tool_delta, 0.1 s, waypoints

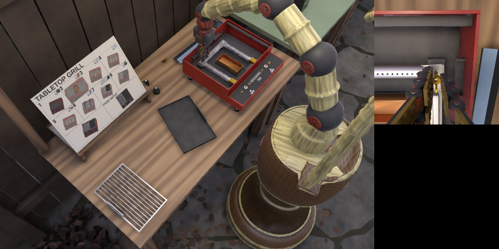R 73 1292 1135, 0 100 0, -78 0 62, 11. Base. Camera 2218, 0 87 50, 100 0 0

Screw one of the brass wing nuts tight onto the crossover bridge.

R500500518500500500489 B500499500
